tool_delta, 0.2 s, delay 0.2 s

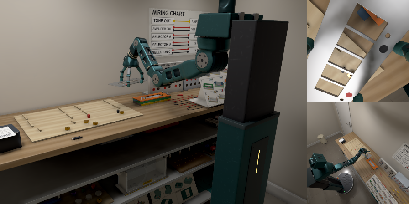R -130 333 1498, -1 100 0, 80 1 -60, 125, tips 0 -79 153, 58 33 154, -58 33 154. Base. Camera 503, 1 29 96, 100 -2 0

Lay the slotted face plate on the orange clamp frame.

R499501499500500500485t501513502i497493500m502492501 B499500397
